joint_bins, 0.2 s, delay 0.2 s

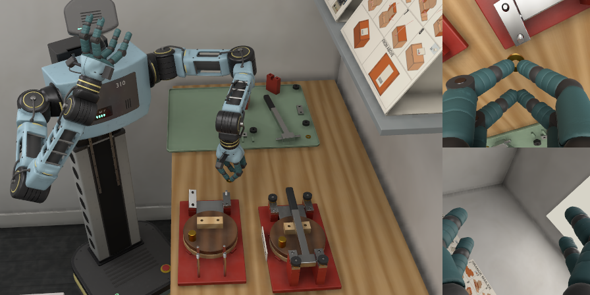R joints 65 28 -26 111 -1 29 120, 349 -66 680, -25 61 75, 29 -70 66, 99, tips 19 -58 131, 19 58 131, -19 58 131, -19 -58 131. L joints 102 47 -104 99 96 -90 79, 478 227 134, -5 10 -99, -88 -48 0, 2, tips 18 8 131, 19 -10 132, -19 -4 130, -19 7 130. Torso joints 728. Base. Camera 1518 -553 1282, -64 45 -63, 58 81 0

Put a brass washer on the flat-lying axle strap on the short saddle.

128 128 128 129 128 127 128 227 128 128 128 128 128 128 128 128 128 128 128 128 128 129 128 129 128 128 128 0 128 128 128 128 128 128 128 128 128 128 128 128 128 128 128 128
